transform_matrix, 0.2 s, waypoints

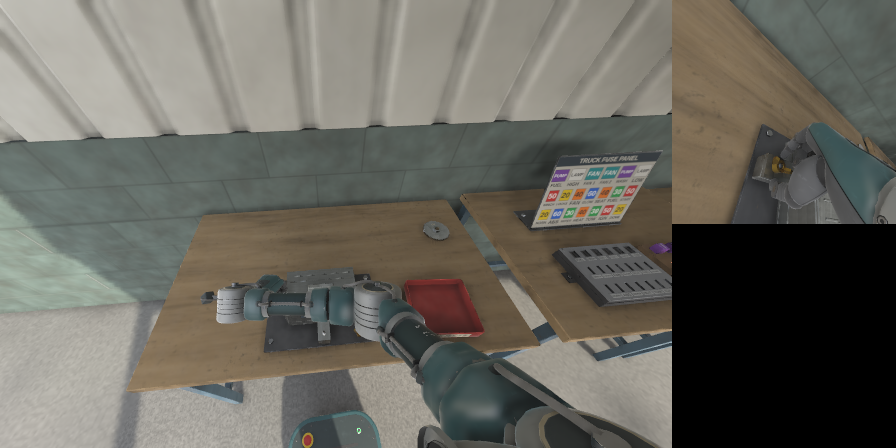R 473 141 879, -5 -15 -99, 96 -29 0, 20, tips 15 23 124, 15 71 125, 6 43 74, -10 41 66, -21 39 59. Base. Head -8 47. Camera 133 -13 1569, 67 -10 -73, -14 -99 0
matrix: 0.283 0.958 -0.047 0.473 0.946 -0.286 -0.153 0.141 -0.160 -0.001 -0.987 0.879; gripper: 0.020; thumb: 0.015 0.023 0.124; index: 0.015 0.071 0.125; middle: 0.006 0.043 0.074; ring: -0.010 0.041 0.066; little: -0.021 0.039 0.059
base: 0.000 0.000 0.000
head: -0.141 0.819

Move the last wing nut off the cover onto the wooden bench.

matrix: 0.291 0.955 -0.048 0.473 0.943 -0.295 -0.151 0.141 -0.159 -0.002 -0.987 0.879; gripper: 0.012; thumb: 0.015 0.027 0.124; index: 0.015 0.065 0.125; middle: 0.006 0.044 0.073; little: -0.022 0.039 0.059
head: -0.130 0.817
